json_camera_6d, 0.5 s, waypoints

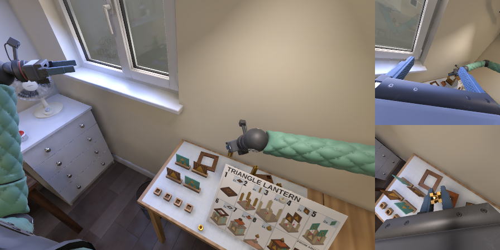R 209 104 838, -20 23 95, 94 -22 25, 17. L -414 -211 618, 89 -25 38, 46 44 -77, 110. Base. Camera 867, 0 -74 -67
{"right": {"position": [0.209, 0.104, 0.838], "rotation": [-0.268, -0.948, 0.171, 0.942, -0.221, 0.252], "gripper": 0.017}, "left": {"position": [-0.414, -0.211, 0.618], "rotation": [-0.026, -0.861, -0.507, 0.457, 0.441, -0.772], "gripper": 0.110}, "base": [0.000, 0.000, 0.000]}

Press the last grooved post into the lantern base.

{"right": {"position": [0.382, 0.123, 0.826], "rotation": [-0.025, -0.978, 0.207, 0.999, -0.019, 0.031], "gripper": 0.000}, "left": {"position": [-0.414, -0.211, 0.617], "rotation": [-0.026, -0.861, -0.508, 0.457, 0.442, -0.772], "gripper": 0.110}, "base": [0.000, 0.000, 0.000]}
